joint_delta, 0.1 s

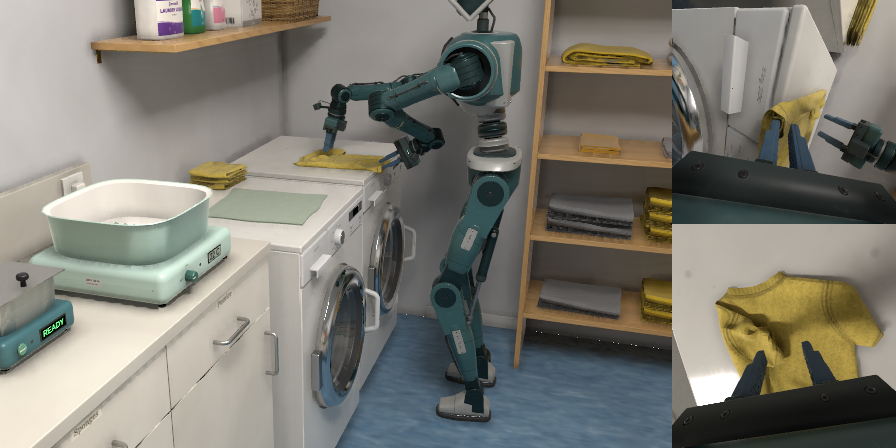R joints 60 20 -66 72 49 -83 46, 585 -119 61, 24 -1 -97, -2 -100 0, 49. L joints 67 -10 -130 102 12 -104 -138, 357 -58 27, 87 -1 -49, 49 -2 87, 14. Torso joints 479. Base. Camera -182 2545 703, 25 -91 -32, -96 -27 0

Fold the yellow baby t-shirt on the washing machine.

R507505505514505484503500 L494495499507500485503500 B500500500
